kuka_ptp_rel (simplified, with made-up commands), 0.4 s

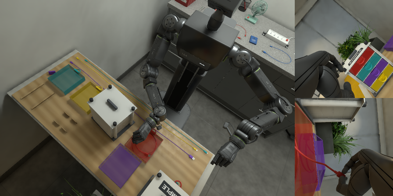R joints 38 2 -50 73 -48 -60 34, 677 -43 106, 64 -55 -54, 77 39 51, 1, tips 14 29 91, 15 48 93, 5 38 53, -9 36 47, -18 35 43. L joints 45 69 -39 109 52 -39 20, 601 319 256, 51 -3 -86, -81 32 -50, 15, tips 14 -20 90, 14 -59 91, 5 -37 62, -8 -34 55, -18 -33 50. Torso joints 800. Base. Camera 936 69 1010, -49 -17 -85, -53 84 14

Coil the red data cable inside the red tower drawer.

R: PTP_REL {A1 -2.94, A2 -2.69, A3 3.38, A4 0.34, A5 -0.72, A6 -4.23, A7 7.61}
R: GRIP(0.2)
L: PTP_REL {A1 0.03, A2 -0.02, A3 -0.01, A4 -0.04, A5 0.04, A6 0.00, A7 -0.05}
L: GRIP(15.2)
